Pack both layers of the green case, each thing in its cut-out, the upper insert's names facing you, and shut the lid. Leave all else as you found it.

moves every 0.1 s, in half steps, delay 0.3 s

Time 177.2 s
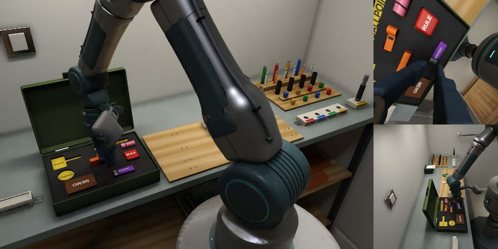C535 R451657418515597482566476429021e486521388

R606498588501448494500
R606498588501448494500
R605498590501446494500
R604498590501446494500
R604498590502448492500
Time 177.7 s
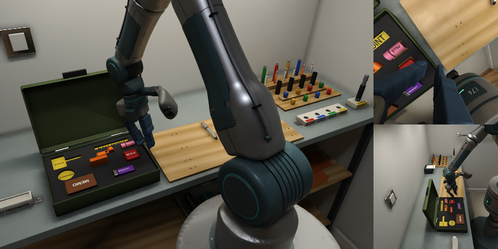C535 R476657440524596489589474463021e496521397

R604498590502450492500
R603498592503450495500
R602500589503452495500
R600506587503456495500
R595516584503462495500
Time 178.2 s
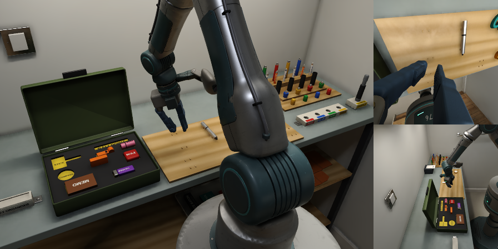C535 R502657463530595500595470506021e507522405

R579530570505468495500
R557544551505476497500
R529546527502484498500
R510540510502492498500
R500522500502496498500
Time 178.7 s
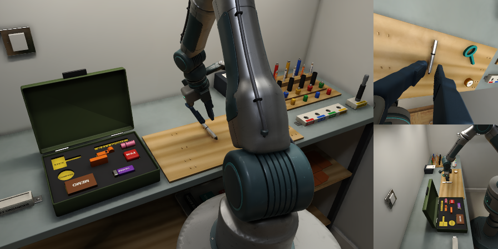C535 R524661483531595511587467536021e518526414

hold
hold
hold
R498498498
hold
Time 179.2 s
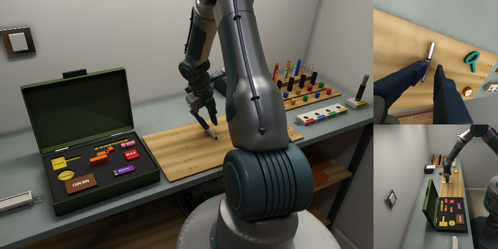C535 R527668485530594514585467541021e519531419

hold
R497498495
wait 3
R498510498
R497524497
R497532497
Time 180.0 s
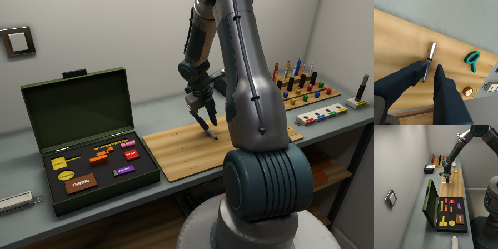C535 R526668485530594514585467541021e519531419

R498528498
R498518498
R497512495
R497506497
hold
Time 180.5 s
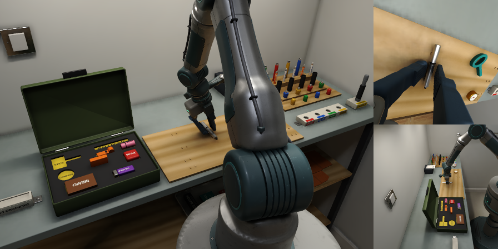C535 R526675485531594514585467541021e518535422

R498502498
hold
R500502498502500500488
hold
hold
R498498498500500498500
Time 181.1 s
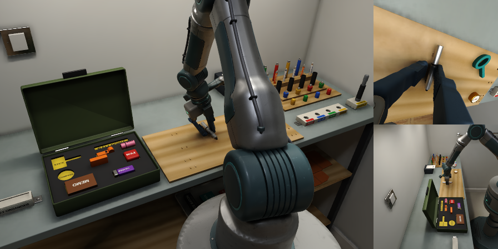C535 R526676485530594514585467541020e518536423

R500500498
hold
hold
R499476496500502500500
R497450495500508502500
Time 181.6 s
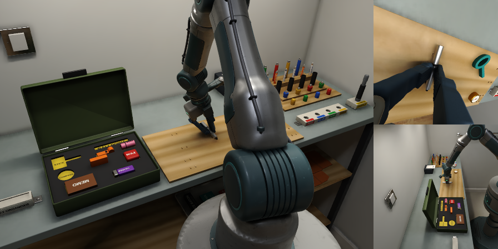C535 R526676485531594514585466540009e517536423

R486414487499522504500
R471396475498538508500
R442402457498554510500
R417424439497564512500
R395456426497570512500
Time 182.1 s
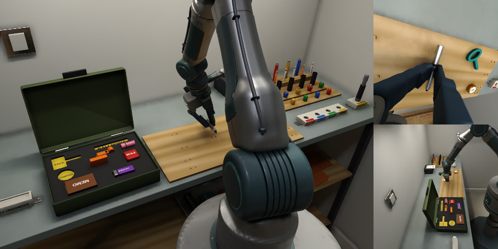C535 R524665483530595511589468532009e518531419

R385478424499574514500
R381494427501576515500
R379498435503578515500
R373500442505576513500
R370500450505574513500
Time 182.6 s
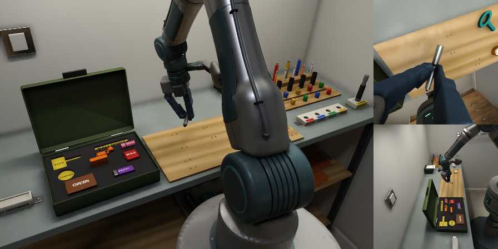C535 R502652468522597496595477478009e512522408

R366498459508570512500
R365500469508564512500
R366502475506552509500
R370508478505538507500
R387518482503522505500
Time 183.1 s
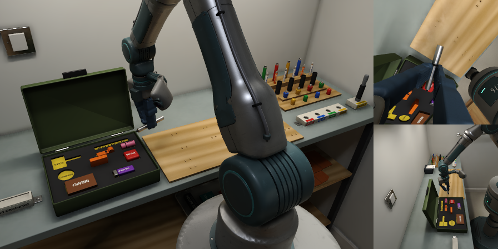C535 R470652456509599492564488424009e502522402

R411528485
R449536491
R478534495
R498522498
hold
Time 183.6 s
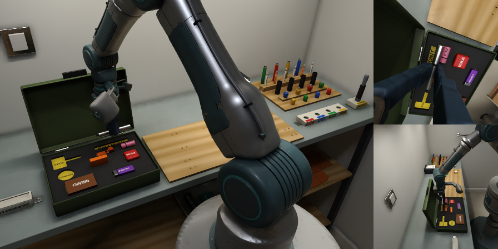C535 R442656452505600494545492411009e488528401

hold
hold
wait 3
R506496501
hold
hold
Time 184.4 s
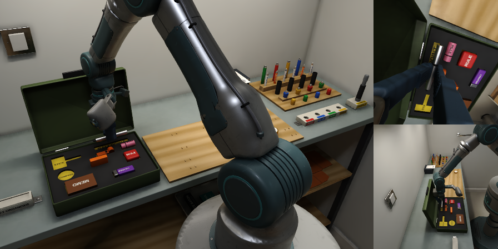C535 R441661451504600494546493411009e485531402

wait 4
R502514502500500502500
R499530504
R502536502498500502500
R502526500
R502512498
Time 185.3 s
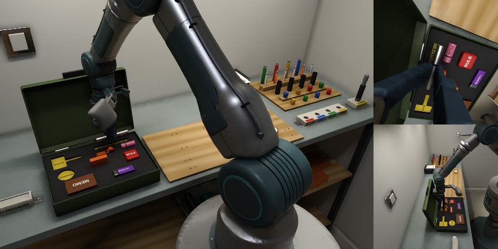C535 R441661452504600494546493411009e485532403

R502504498502500502504
R502498498
R502498498500500500500
hold
hold
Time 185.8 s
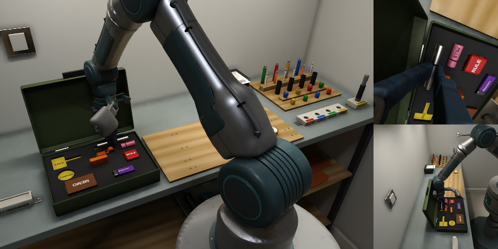C535 R441667452503600493546493411012e484535405

hold
hold
hold
hold
R502474498
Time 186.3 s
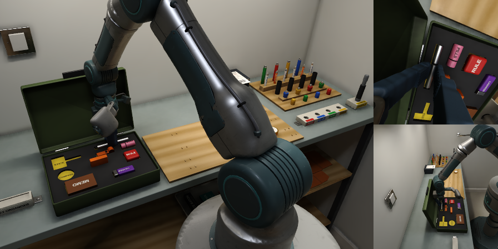C535 R441667452503600493546493411013e484535405

R510454500500502500500
R542442503500508500500
R582452507500514500500
R614468514500520500500
R624484521498522500500
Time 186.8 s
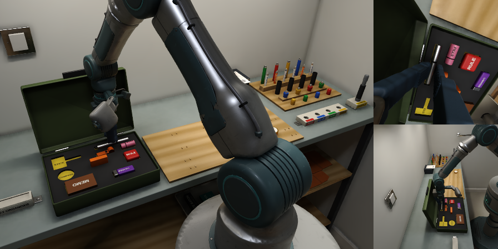C535 R442662452503600493545493411013e485533404

R624496531498524500500
R622498541498526498500
R621498548498528498500
R619498554498528498540
R616498558500530498540
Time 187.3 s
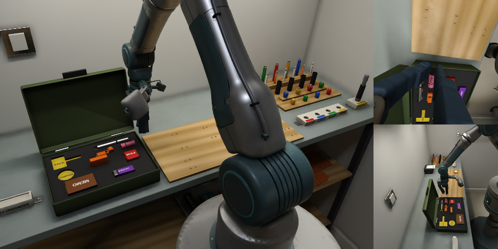C535 R470657458501600492528492404013e500524404

R614498559500530498540
R614498561500530498538
R613498563498530498500
R611498565498530498500
R609498566500530498500
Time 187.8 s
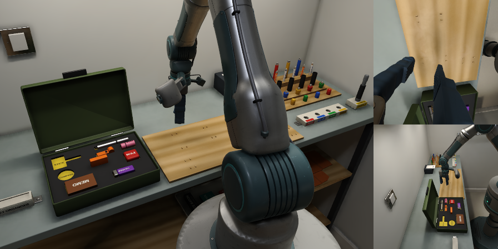C535 R499657472499600491503491400053e516525412

R609500564500528498500
R609500564500526498500
R607504562500524498500
R602514559500522498500
R582528548500518498500
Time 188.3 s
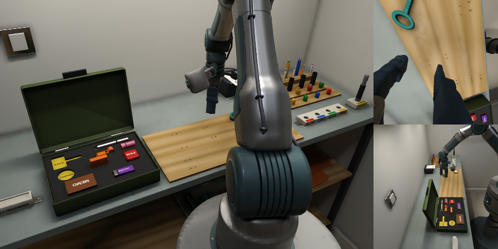C535 R526657489497599489478489403060e530531421

R560540535500512498500
R531542519502508498500
R511536504
R498520498
hold
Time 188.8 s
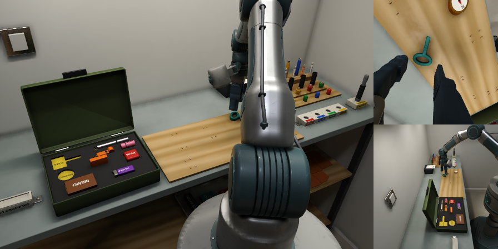C535 R547664502496599489463488408060e542543430

hold
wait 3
R495496495
hold
hold
hold
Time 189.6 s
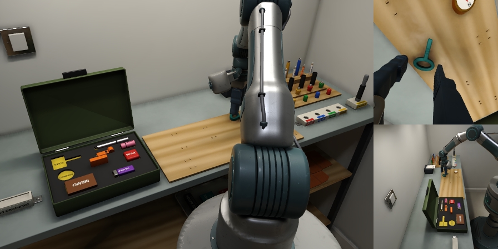C535 R548668502496599490462489408060e543546432

R497512495
R495526495
R495532495
R498526498
R500518498
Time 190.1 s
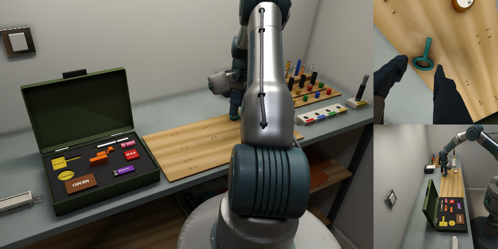C535 R547669502496599490462489408060e543546432

R500512500
R500506500
hold
hold
R500498498500500500491
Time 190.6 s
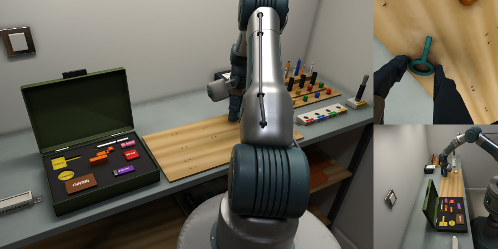C535 R547675502496599490462489408060e543550434

hold
hold
hold
R499496496500500500496
hold
hold
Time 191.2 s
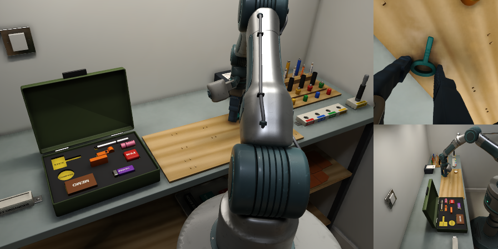C535 R547676502496599490462489408053e543551435

R498498498
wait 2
R498472498
R495446495500498500500
R484410488502494498500
R466396478502490498500
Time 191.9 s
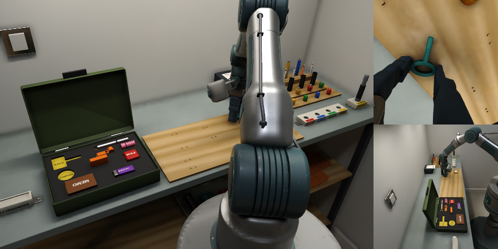C535 R547676502496599490462489408053e543551435

R436400464502486498500
R411426448500484500500
R393456438500484500500
R385478434500482500500
R382492432500480500500
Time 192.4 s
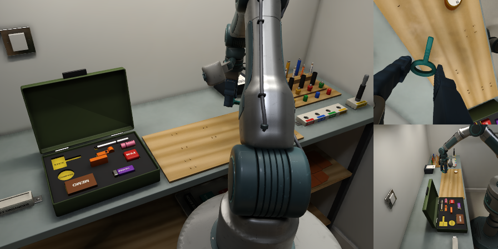C535 R538655497497600492469491405053e539537426

R380498431502480500500
R380498431502480500500
R382498432502478502500
R382498432502478502500
R382498432502478502500
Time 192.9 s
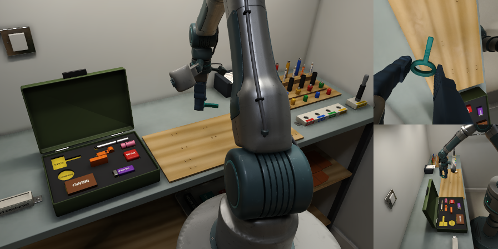C535 R510651481500600493484493402053e524526414

R380498431502478500500
R380498431502478502500
R381498434502478502500
R381498434502478502500
R381498434503478503500
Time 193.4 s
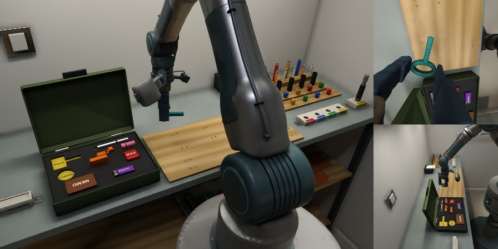C535 R480651464501600495503495400053e510521405

R382498432503478503500
R382496432502478502500
R381498434502480502500
R381498436502480502500
R383500434502482502500
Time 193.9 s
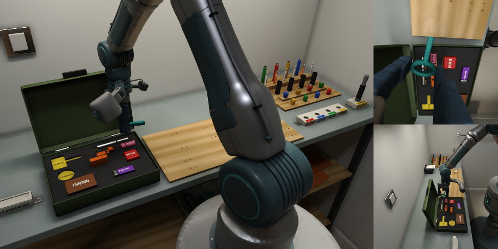C535 R451651447501600498523498403053e496521396

R383500434501484504500
R389506435501484504500
R403516445502486502500
R423528457500490502500
R454534476500494502500
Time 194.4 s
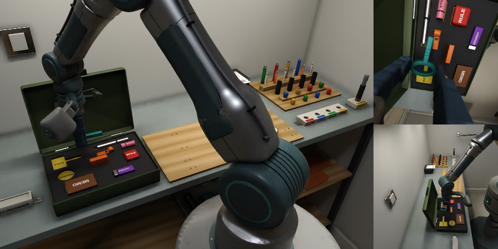C535 R421651431501600500538500407053e481525388

R484534490
R500520500
R504506501500500502500
hold
hold
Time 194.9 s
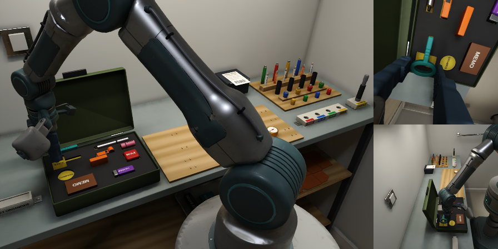C535 R407659423501600500544500410053e470532385

hold
hold
hold
R506498501
hold
R506498499
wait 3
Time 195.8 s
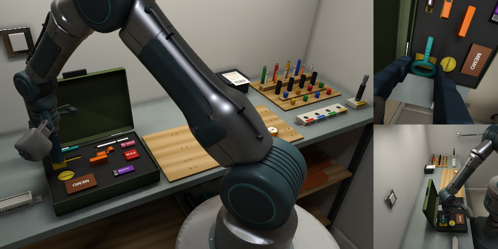C535 R408660423500600500544500410053e470533386

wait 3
R502510502
R501524504502500502500
R501530504
R502524502
R502516498
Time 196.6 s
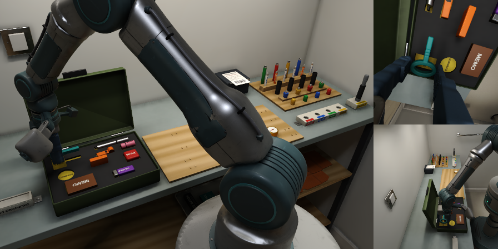C535 R408661424500600500544500410053e470533386

R502512498
hold
R502502498500500500510
R502498498500500500503
hold
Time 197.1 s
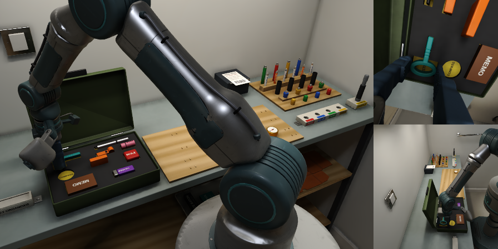C535 R408667424499600501544501410053e468536387

hold
hold
hold
hold
hold
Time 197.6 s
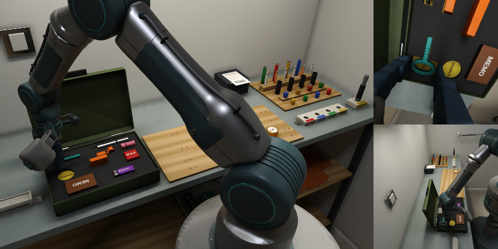C535 R408667424499600501544501410056e467536388

R510476502
R522458505500502500494
R558452516500504500500
R595464526498506500500
R621478536498508500500
R627488537498508500500
R629496538498508498500
R629498538497510497500
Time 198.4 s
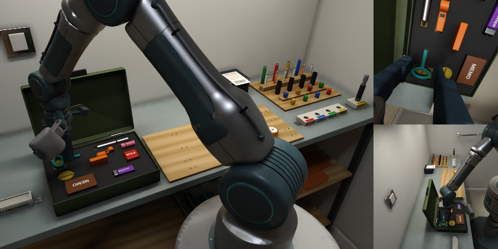C535 R417660427499600500542501409050e475529388

R631498538497510497500
R631498538498512498500
R631498536498512498500
R631498536499512496500
R631498538497512495500
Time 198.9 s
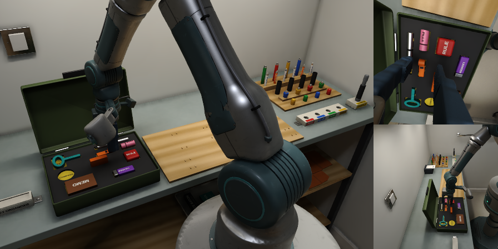C535 R449659437499600498534498406050e492521393

R631498538497512497500
R631498538498512498500
R631498538498512498500
R629498538499512496500
R629498540497514497500
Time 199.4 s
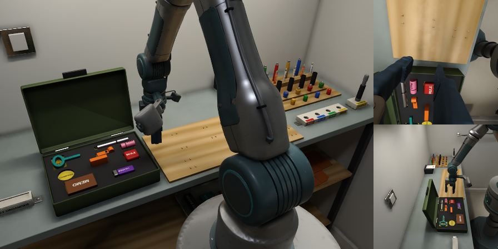C535 R481658447500600495525496403050e508518399

R629498538498512498500
R631498538498512498500
R629498538499512496500
R629498540497512495500
R629498538497512497500
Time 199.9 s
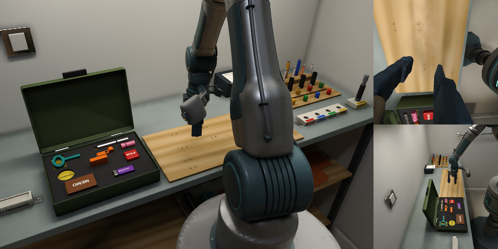C535 R513658457499600493514493401050e524518404

R629498538498512498500
R629498538498510498500
R629498538499510496500
R627502537499508496500
R623506537498508498500
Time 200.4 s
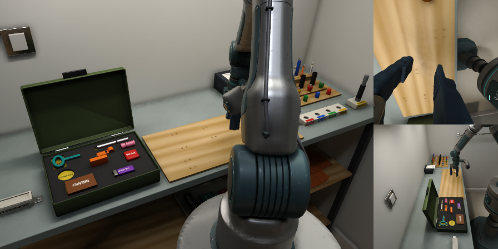C535 R545658466498600491504491401050e540521410

R606518531498506498500
R582528526500506498500
R546536514
R517534506
R502520498
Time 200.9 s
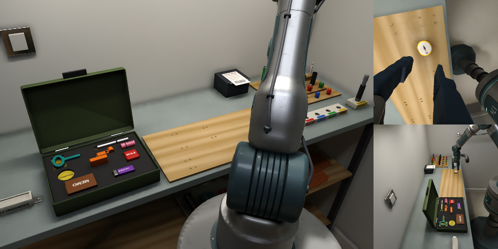C535 R575660476498599489497489401050e556530417

R498506498
hold
hold
hold
R498498498
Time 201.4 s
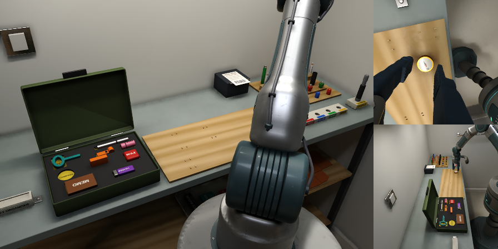C535 R582667478499599489495489401050e560535420

R495498497
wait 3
R499510496
R497524495
R497532497
R498526500
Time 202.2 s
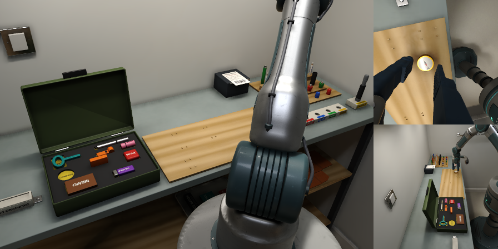C535 R581667478499599489495489401050e560535420

R498518500
R498512500
R500506500
R500504500
hold
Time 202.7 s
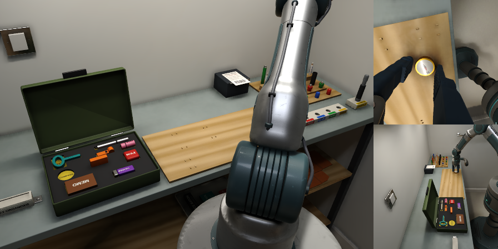C535 R581674478499599489495489401050e561539423

hold
R498496498500500500491
hold
hold
hold
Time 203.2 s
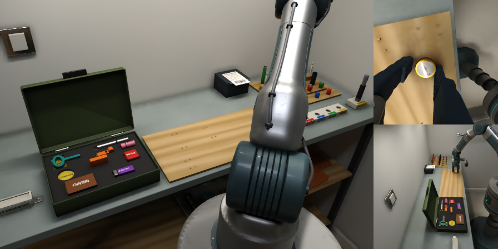C535 R581675478499599489495489401050e561540424

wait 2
R499474496
R497448495500502498500
R486414491
R466398485500502500500
R436402474500504500500
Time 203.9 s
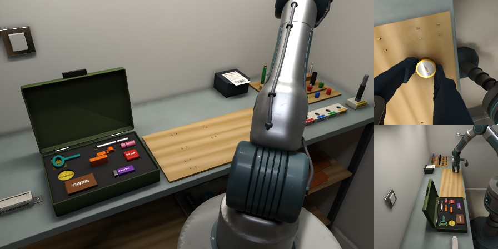C535 R581674478499599489495489401043e561539423

R408424464500504500500
R387454455500504500500
R379476454500504502500
R376490451500506502500
R376496451500506502500
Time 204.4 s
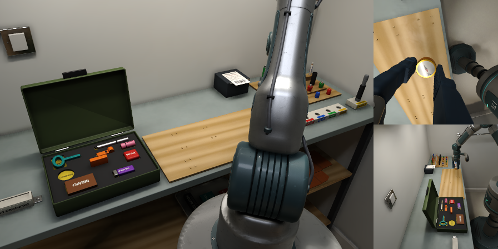C535 R569653474500599490492490401043e552524412

R374498448500506502500
R374500450
R374498450500506502500
R374500450500506502500
R374498448500506502500
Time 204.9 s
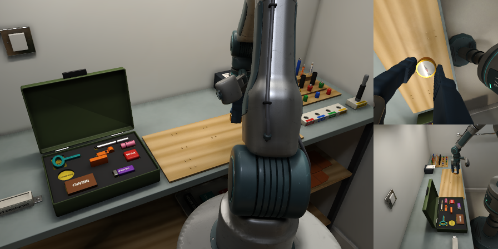C535 R539650462500599490488490401043e537516403

R374498450500506502500
R374498450499506504500
R374500450499506504500
R376500451500506502500
R374498450500506502500
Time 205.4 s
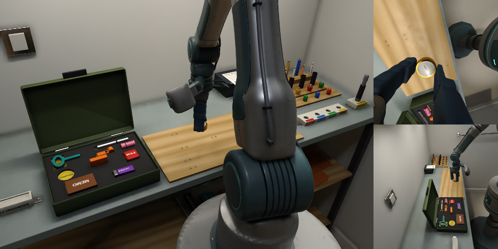C535 R508650450500599490483490402043e523513396

R374498450500506502500
R374498450499506504500
R375500453499506504500
R375498453499506504500
R374498450
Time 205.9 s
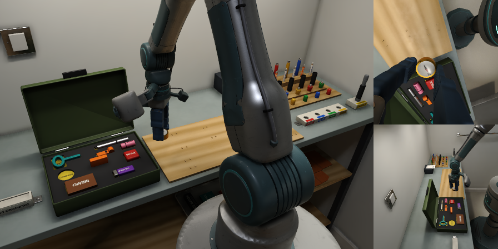C535 R477650437499599490478490403043e509513391

R374498450500504502500
R374500450500506502500
R375500453
R377502453499504504500
R383508454499504504500
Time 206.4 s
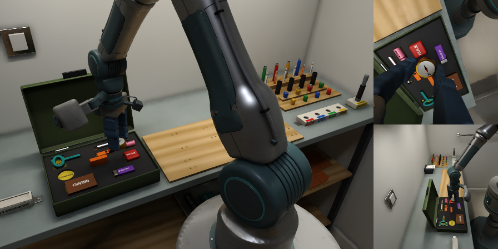C535 R446650425499599490474490404043e494516386

R398518460
R419528468500502502500
R453534482500502502500
R483536492
R500522500
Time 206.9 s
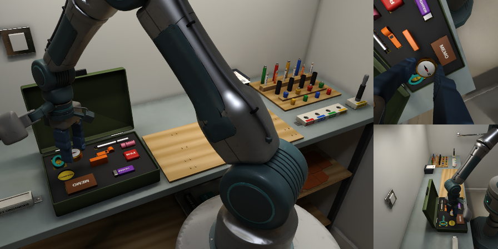C535 R417652414498599490470490405043e478524382

hold
hold
hold
hold
hold
